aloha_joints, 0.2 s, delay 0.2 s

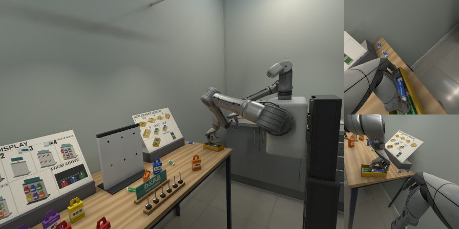R joints 45 114 -63 121 136 -25 -34, 482 -474 126, 5 20 -98, 86 49 15, 61, tips 10 -2 134, 16 104 135, 7 47 80, -11 43 71. L joints 112 3 -113 90 78 -50 107, 554 -233 33, -20 5 -98, -96 19 21, 50, tips 11 -6 134, 16 -97 136, 7 -49 68, -11 -46 60. Torso joints 700. Base. Camera 1 1124 553, 57 -81 -17, -82 -56 -7
[1.955, 0.049, -1.966, 1.567, 1.367, -0.867, 1.862, 0.48, 0.011, -0.006, 0.134, 0.016, -0.097, 0.136, 0.007, -0.049, 0.068, -0.011, -0.046, 0.060, 0.780, 1.983, -1.100, 2.107, 2.373, -0.430, -0.593, 0.59, 0.010, -0.002, 0.134, 0.016, 0.104, 0.135, 0.007, 0.047, 0.080, -0.011, 0.043, 0.071, 0.700, 0.000, 0.000, 0.000]

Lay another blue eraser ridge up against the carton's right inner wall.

[2.009, 0.046, -2.062, 1.730, 0.945, -0.954, 2.296, 0.48, 0.011, -0.005, 0.134, 0.016, -0.097, 0.136, 0.007, -0.048, 0.074, -0.011, -0.045, 0.065, 0.780, 1.982, -1.100, 2.106, 2.372, -0.431, -0.592, 0.59, 0.010, -0.002, 0.134, 0.016, 0.104, 0.136, 0.007, 0.047, 0.080, -0.011, 0.043, 0.071, 0.699, 0.000, 0.000, 0.000]
